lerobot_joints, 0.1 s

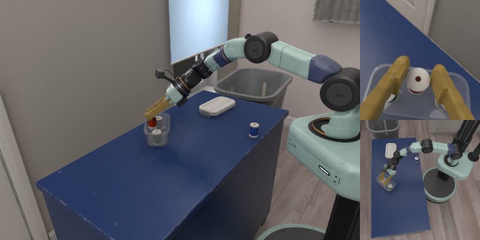R joints 56 64 60 -113 -36 -86, 447 -361 93, 75 -15 -64, -29 -95 -13, 29. Torso joints 497. Camera 579 486 502, -23 -86 -46, -96 27 -3
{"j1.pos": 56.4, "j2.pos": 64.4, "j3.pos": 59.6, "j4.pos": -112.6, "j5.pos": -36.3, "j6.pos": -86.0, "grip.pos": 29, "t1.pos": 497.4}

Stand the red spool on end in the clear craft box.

{"j1.pos": 56.4, "j2.pos": 67.1, "j3.pos": 58.9, "j4.pos": -110.1, "j5.pos": -35.5, "j6.pos": -89.0, "grip.pos": 27, "t1.pos": 497.4}
